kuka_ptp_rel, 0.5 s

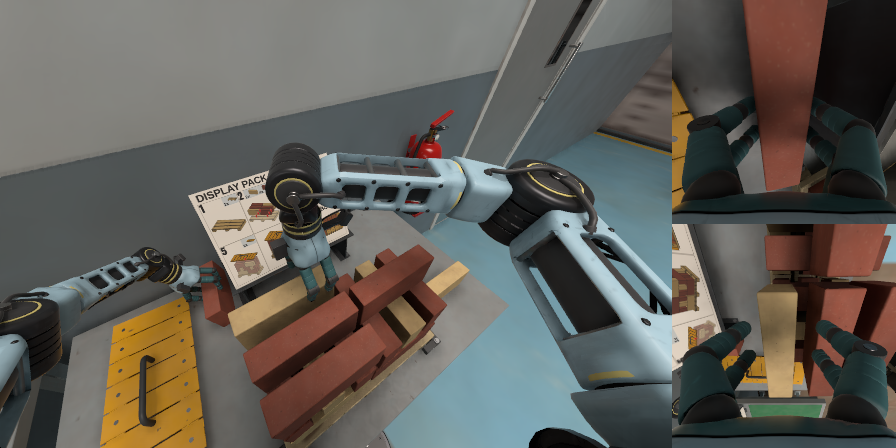R joints 94 14 -84 103 -85 96 60, 381 34 399, 0 0 -100, -87 -49 0, 67, tips 18 -42 131, 19 41 131, -19 41 131, -19 -42 131. L joints 63 46 -103 42 -46 51 -91, 545 388 91, 17 -39 -91, 37 -82 42, 45, tips 19 28 130, 19 -33 131, -19 -34 131, -19 27 130. Torso joints 756. Base. Camera 140 0 778, 70 -5 -71, -7 -100 0

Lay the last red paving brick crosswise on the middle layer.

R: PTP_REL {A1 -0.48, A2 20.37, A3 2.00, A4 5.71, A5 0.78, A6 2.51, A7 -14.48}
R: GRIP(66.7)
R: SET_ring({ring_x 0.0, ring_y 1.1, ring_z 0.1})
L: PTP_REL {A1 18.03, A2 20.86, A3 -3.69, A4 30.62, A5 -13.52, A6 5.97, A7 15.37}
L: GRIP(29.2)
L: SET_index({index_x 0.0, index_y -0.8, index_z 1.0})
L: SET_middle({middle_x 0.0, middle_y -1.9, middle_z 1.0})
SET_torso({t1 0.9})
